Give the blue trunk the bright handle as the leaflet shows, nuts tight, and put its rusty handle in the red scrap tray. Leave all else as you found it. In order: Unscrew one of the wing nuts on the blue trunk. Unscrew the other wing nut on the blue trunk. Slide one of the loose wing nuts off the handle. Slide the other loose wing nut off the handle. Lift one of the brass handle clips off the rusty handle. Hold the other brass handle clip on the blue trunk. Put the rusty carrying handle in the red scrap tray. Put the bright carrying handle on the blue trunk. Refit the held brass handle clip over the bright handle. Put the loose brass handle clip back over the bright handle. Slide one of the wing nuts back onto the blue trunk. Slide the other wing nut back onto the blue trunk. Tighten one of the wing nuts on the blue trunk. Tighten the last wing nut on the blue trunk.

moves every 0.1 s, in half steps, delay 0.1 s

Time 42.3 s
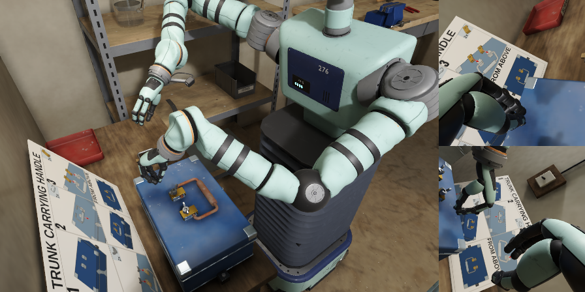C540 R445613413467591474472464411029t513519605i518560605m503560605e469556514 L456633376500600500600500498000t513465604i520458605m505458605e545615350

Lt500497499i500502499
L504490500t500498499i500501499m500501499
L505474497t500503500i500496501m500495500
L512466486500498504500t500510500i501488501m500488500
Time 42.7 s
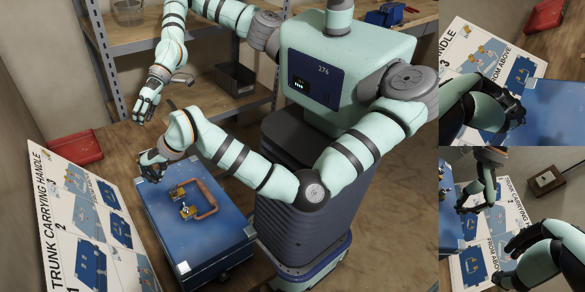C540 R445613412467591474472464411029t513519605i518560605m503560605e470556514 L457632376500600500600500498000t513465604i520458605m505458605e544615350

L529476467500496512500t500513500i500489500m500486500
L546488448499496519500i500489499
L555494435500494523500
L556496433500492523500
